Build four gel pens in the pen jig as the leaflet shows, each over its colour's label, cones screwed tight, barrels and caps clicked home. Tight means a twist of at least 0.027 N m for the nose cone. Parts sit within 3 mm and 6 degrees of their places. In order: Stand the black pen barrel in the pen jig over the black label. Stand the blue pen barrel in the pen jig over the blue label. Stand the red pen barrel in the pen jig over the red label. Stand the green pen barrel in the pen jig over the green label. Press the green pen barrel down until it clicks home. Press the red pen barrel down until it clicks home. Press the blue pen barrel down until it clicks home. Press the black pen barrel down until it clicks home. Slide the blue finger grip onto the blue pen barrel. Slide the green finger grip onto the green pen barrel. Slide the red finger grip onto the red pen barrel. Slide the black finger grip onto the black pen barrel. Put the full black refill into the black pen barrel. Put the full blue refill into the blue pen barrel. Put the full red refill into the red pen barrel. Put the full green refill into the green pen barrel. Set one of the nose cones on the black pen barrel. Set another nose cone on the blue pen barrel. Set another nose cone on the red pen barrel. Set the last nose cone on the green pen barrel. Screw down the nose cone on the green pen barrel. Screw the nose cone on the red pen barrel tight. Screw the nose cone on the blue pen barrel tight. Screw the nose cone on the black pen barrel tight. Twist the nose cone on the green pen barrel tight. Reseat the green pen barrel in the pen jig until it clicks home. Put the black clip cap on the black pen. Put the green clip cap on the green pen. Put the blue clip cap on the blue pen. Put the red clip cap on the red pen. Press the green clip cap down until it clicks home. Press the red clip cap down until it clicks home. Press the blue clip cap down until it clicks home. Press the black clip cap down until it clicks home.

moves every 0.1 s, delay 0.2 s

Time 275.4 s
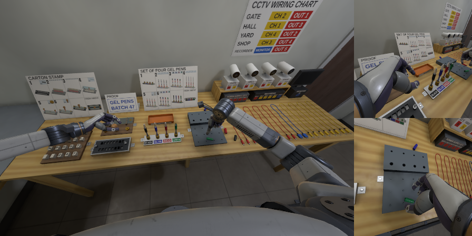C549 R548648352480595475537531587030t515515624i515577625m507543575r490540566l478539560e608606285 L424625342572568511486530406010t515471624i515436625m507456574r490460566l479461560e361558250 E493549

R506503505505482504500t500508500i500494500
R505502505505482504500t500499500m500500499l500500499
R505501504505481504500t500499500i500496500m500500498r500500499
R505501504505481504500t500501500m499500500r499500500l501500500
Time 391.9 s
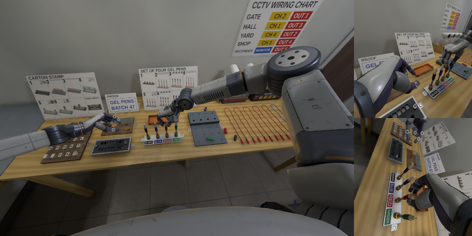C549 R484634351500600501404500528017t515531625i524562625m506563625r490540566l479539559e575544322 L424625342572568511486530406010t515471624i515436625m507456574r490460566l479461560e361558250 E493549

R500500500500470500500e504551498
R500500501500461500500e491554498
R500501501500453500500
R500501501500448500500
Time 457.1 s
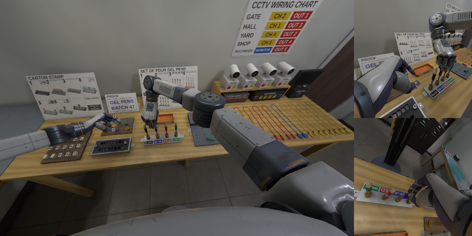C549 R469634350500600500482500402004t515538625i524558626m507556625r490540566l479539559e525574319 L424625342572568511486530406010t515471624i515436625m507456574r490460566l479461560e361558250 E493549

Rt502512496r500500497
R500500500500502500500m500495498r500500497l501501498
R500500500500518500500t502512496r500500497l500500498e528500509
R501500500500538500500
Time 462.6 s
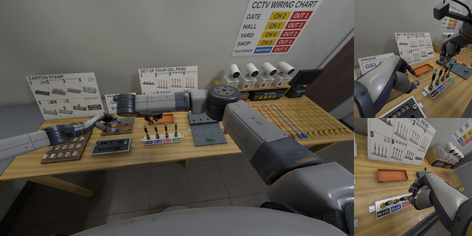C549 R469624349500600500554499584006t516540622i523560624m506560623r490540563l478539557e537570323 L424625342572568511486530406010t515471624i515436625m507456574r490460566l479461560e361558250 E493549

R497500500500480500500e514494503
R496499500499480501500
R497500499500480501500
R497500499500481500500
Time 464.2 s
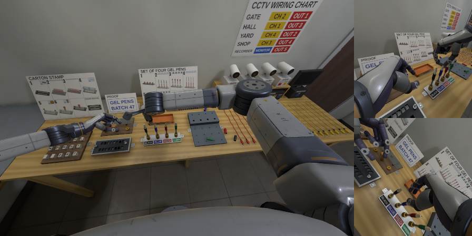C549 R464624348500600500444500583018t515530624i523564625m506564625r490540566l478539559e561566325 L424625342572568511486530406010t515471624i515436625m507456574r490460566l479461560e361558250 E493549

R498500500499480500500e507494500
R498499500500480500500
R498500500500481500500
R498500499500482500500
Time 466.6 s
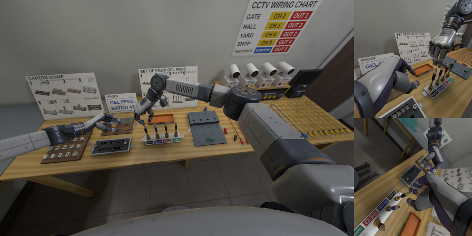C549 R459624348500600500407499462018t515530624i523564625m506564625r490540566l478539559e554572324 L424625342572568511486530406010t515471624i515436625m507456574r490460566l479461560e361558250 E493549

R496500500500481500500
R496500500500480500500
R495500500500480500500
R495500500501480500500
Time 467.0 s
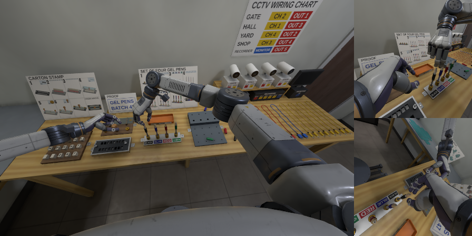C549 R458624348500600499421499438018t515530624i523564625m506564625r490540566l478539559e544573323 L424625342572568511486530406010t515471624i515436625m507456574r490460566l479461560e361558250 E493549

R496500500501481500500
R496500500500482500500
R497500500500485499500
R498500499500489499500
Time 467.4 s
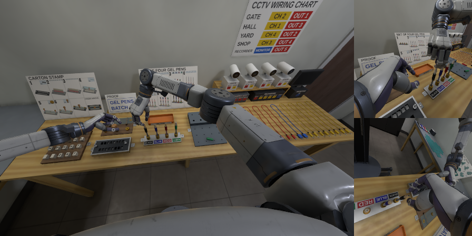C549 R456624348499600500441500419018t515530624i523564625m506564625r490540566l478539559e532572321 L424625342572568511486530406010t515471624i515436625m507456574r490460566l479461560e361558250 E493549

hold
R500500500500498500500
hold
hold
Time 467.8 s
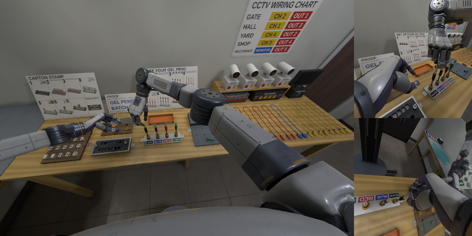C549 R456624348500600500453500412018t515530624i523564625m506564625r490540566l478539559e523570318 L424625342572568511486530406010t515471624i515436625m507456574r490460566l479461560e361558250 E493549

hold
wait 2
R501501500500506500500t500498500i500501500m500501500
R501502500501512499500e521501508
R502502500501516499500t500499500
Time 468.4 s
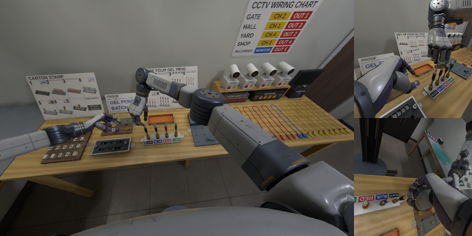C549 R455624348500600500453500412018t515530624i523564625m506564625r490540566l478539559e523570318 L424625342572568511486530406010t515471624i515436625m507456574r490460566l479461560e361558250 E493549

R501502500500516500500
R501506500500513500500
R500510500500507500500
R500514500500503500500
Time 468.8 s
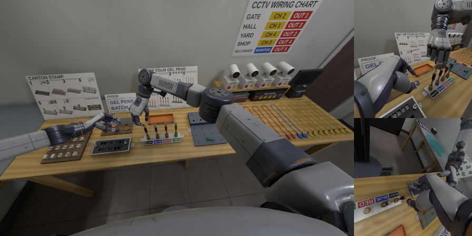C549 R456625348501600500435501424021t515529624i523564625m506565625r490540566l478539559e534572322 L424625342572568511486530406010t515471624i515436625m507456574r490460566l479461560e361558250 E493549

R500516501
R501515501
R500512500
hold
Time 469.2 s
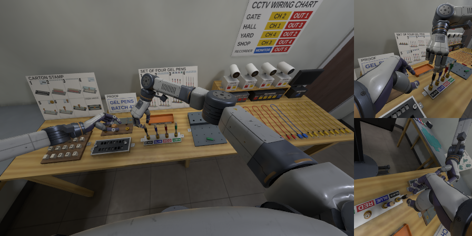C549 R456631348501600500431501427021t515529624i523564625m506565625r490540566l478539559e534575321 L424625342572568511486530406010t515471624i515436625m507456574r490460566l479461560e361558250 E493549

R500502500
hold
hold
hold
Rt500504500i500495500m500496500
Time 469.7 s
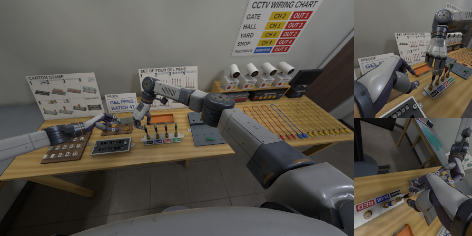C549 R456633348501600501431501427021t515529624i523564625m506565625r490540566l478539559e534576321 L424625342572568511486530406010t515471624i515436625m507456574r490460566l479461560e361558250 E493549

hold
Rt500504500i500495500m500496500
Rt500504500i500495500m500496500
Ri500495500m500496500
Rt500504500i500494500m500495500
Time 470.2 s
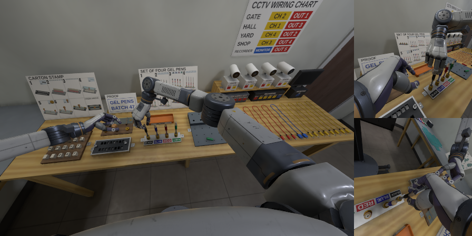C549 R456633348501600501431501427010t515534624i524558626m506560625r490540566l478539559e534576321 L424625342572568511486530406010t515471624i515436625m507456574r490460566l479461560e361558250 E493549

Rt500504500i500499500m499500500
Rt500502500m500501500
Rt500503499i499496499m500497499r500500499
Rr500501498l501500498
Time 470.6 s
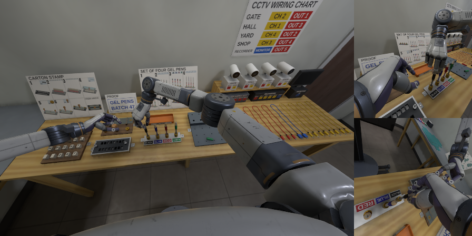C549 R456633348501600501431501427006t515536625i524556626m506558626r490540566l478539559e534576321 L424625342572568511486530406010t515471624i515436625m507456574r490460566l479461560e361558250 E493549

Rt500503499i499495499m500495499r500500497
Rr500500497l501500497
Rm500497499
Rr500501498l500501498
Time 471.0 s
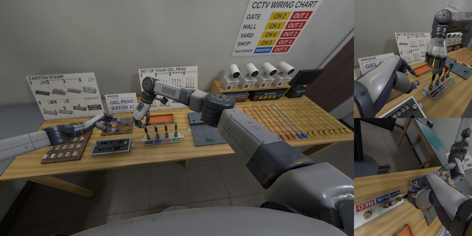C549 R456633348501600501431501427004t515536624i524554626m507557626r490540562l479539556e534576321 L424625342572568511486530406010t515471624i515436625m507456574r490460566l479461560e361558250 E493549

hold
R500500500
R500498500
R500495500
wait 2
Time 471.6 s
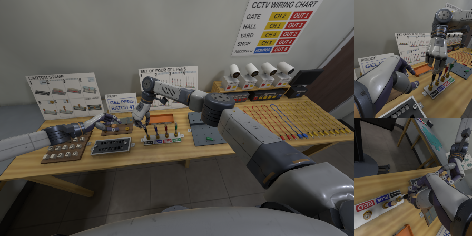C549 R456632348501600500431501427004t515536624i524554626m507557626r490541561l479540555e534576321 L424625342572568511486530406010t515471624i515436625m507456574r490460566l479461560e361558250 E493549

hold
hold
hold
R500501500496500499500
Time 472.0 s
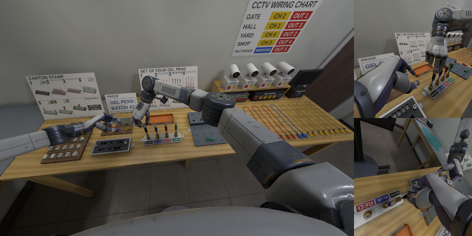C549 R456632348501600501431501427004t515536624i524554626m507557626r490541561l479540555e534576321 L424625342572568511486530406010t515471624i515436625m507456574r490460566l479461560e361558250 E493549

R499502499493500499500
R499502499494500499500
hold
R500502499
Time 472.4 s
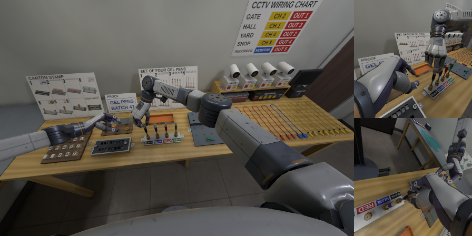C549 R456632348502600494431497427004t515536624i524554626m507557626r490541561l479540555e531576320 L424625342572568511486530406010t515471624i515436625m507456574r490460566l479461560e361558250 E493549

R500503499
R500503500
R500503500
hold
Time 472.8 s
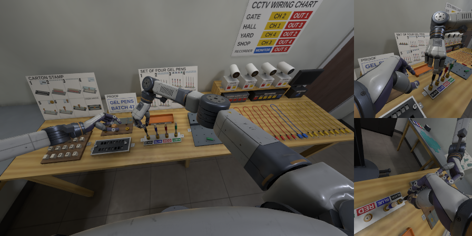C549 R456633347502600494431497427004t515536624i524554626m507557626r490541561l479540555e530576320 L424625342572568511486530406010t515471624i515436625m507456574r490460566l479461560e361558250 E493549

R500502500
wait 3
R500499500
R500496500i500498499
hold
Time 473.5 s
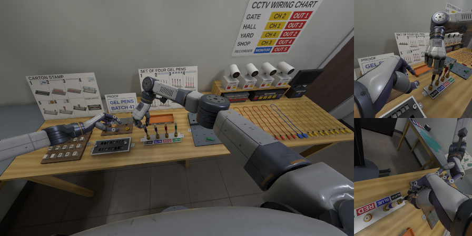C549 R456633347502600494431497427004t515536624i523554626m507556625r490541561l479540555e530577319 L424625342572568511486530406010t515471624i515436625m507456574r490460566l479461560e361558250 E493549

hold
hold
hold
hold
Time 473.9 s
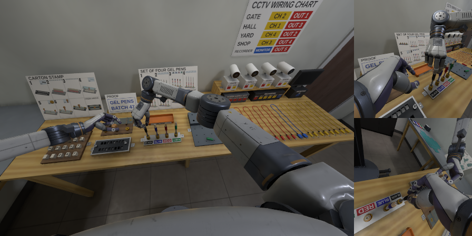C549 R456632347502600494431497427004t515536624i524554626m507556626r490541561l479540555e530576320 L424625342572568511486530406010t515471624i515436625m507456574r490460566l479461560e361558250 E493549

R497500500499500496500
R495501499498500493500
R495500499499500494500
R498501500
R500502501
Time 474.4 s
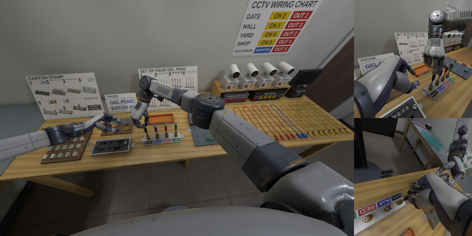C549 R455632347508599492431500427004t515536624i524554626m507556626r490541561l479540555e525575318 L424625342572568511486530406010t515471624i515436625m507456574r490460566l479461560e361558250 E493549

R501504500
R500504500
hold
hold
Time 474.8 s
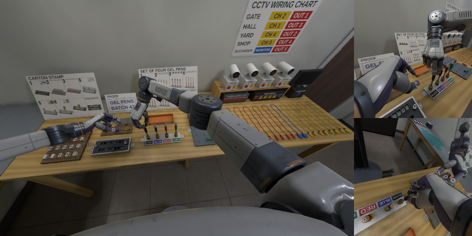C549 R455633347509599492431501427004t515536624i524553626m507556625r490541561l479540555e522575317 L424625342572568511486530406010t515471624i515436625m507456574r490460566l479461560e361558250 E493549

R500501500
hold
Rt501505499i500499500
hold
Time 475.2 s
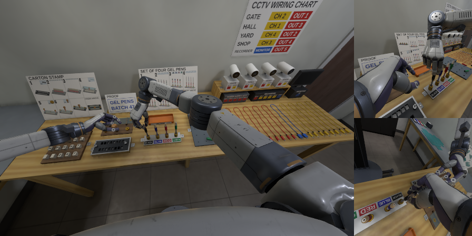C549 R455633347509599492431501427004t515535625i524553626m507556625r490541561l479540555e523575317 L424625342572568511486530406010t515471624i515436625m507456574r490460566l479461560e361558250 E493549

hold
Rt500502499m500499499
Rt499500500i500500499m500499500
Rt500498500i500502500m500502500
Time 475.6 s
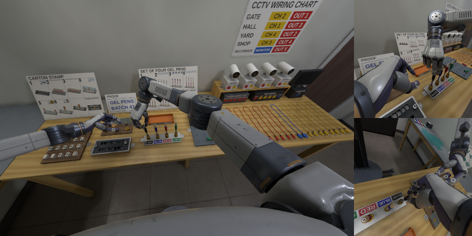C549 R455633347509599492431501427004t516536625i524554626m507556625r490541561l479540555e523575317 L424625342572568511486530406010t515471624i515436625m507456574r490460566l479461560e361558250 E493549

Rt500496500i500505500m500505500
Rt500492500i500511500m500509500r500500501l500500501
Rt500494500r500500502l500499502
Rt500498500m500504500l500499503
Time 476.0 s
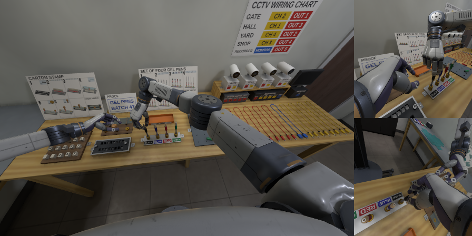C549 R455634347509599492431501427011t515532625i524557626m507559625r490541561l479540555e523575317 L424625342572568511486530406010t515471624i515436625m507456574r490460566l479461560e361558250 E493549

Ri499502500r500500502
Rr500500502l500500502
Rr500500502
Rr500500502l501500501
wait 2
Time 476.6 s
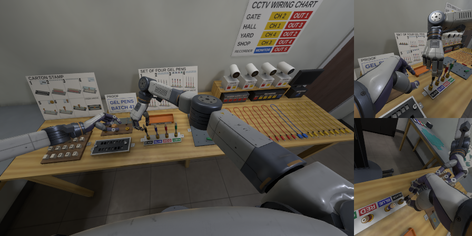C549 R455634347509599492431501427022t515529625i523565625m507565625r490541565l478539559e523575317 L424625342572568511486530406010t515471624i515436625m507456574r490460566l479461560e361558250 E493549

R500484500t500501500i500499500m500499500
R500470500500499500500
R501471501501495502500e505483505
R502484500502490504500
R502494500503486505500
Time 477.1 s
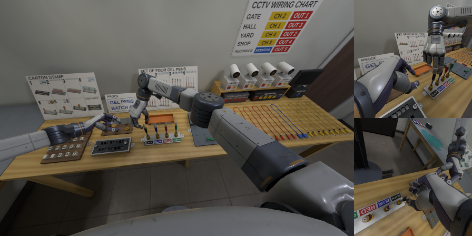C549 R455626347509599492432501427020t515529625i523564625m507564625r490541566l479539559e524571319 L424625342572568511486530406010t515471624i515436625m507456574r490460566l479461560e361558249 E493549

R501499500504485506500
R501501501503487505500
R502502501502491504500
R501501500501495502500
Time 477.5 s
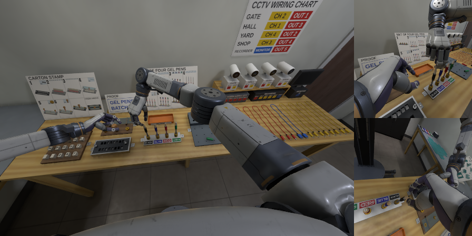C549 R455624348502600499447500415020t515529625i523564625m507564625r490541566l479539559e524570319 L424625342572568511486530406010t515471624i515436625m507456574r490460566l479461560e361558250 E493549

hold
hold
hold
hold
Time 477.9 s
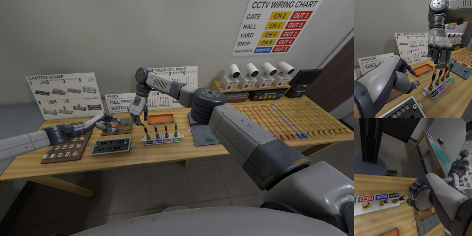C549 R455624348500600500452500412020t515529625i523564625m507564625r490541566l479539559e524570319 L424625342572568511486530406010t515471624i515436625m507456574r490460566l479461560e361558250 E493549

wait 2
R501509500
R501518500
R500521500
R500517500
R500514500
